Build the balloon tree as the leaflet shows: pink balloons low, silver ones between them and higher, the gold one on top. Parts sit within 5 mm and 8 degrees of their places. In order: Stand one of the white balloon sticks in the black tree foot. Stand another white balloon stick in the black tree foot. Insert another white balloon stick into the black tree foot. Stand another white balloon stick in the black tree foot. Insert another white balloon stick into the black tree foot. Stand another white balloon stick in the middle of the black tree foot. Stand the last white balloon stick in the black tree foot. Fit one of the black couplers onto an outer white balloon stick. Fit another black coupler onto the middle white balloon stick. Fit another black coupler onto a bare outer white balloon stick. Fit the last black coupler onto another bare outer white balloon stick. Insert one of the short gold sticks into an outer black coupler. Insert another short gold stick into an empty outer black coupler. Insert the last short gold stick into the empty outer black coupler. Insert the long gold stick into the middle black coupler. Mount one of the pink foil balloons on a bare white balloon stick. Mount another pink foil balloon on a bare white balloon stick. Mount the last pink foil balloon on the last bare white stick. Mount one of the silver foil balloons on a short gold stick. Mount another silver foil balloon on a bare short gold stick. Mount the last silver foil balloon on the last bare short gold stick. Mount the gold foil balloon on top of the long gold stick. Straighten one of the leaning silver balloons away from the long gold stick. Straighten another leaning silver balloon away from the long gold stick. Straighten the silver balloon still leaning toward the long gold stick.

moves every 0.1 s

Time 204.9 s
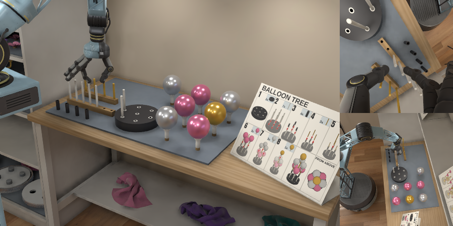C526 R414687725490599496406489468036t500469675i530625657m500529678r470625657e430534649

hold
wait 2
R500507500t500502500m500497500
R500514500t500504500m500496500
R500519500t500504501
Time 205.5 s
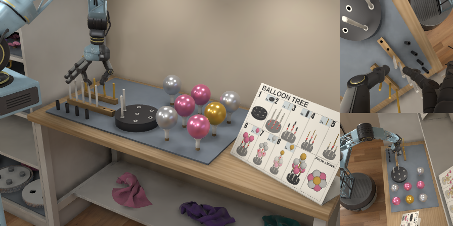C526 R414691725490599496406489468031t500471675i530625657m500526678r470625657e430535650

R500518499t500504501m500496501
R500514499t500504500m500496500
R500508500t500505500m500496500
R500503500t500505500m500495500
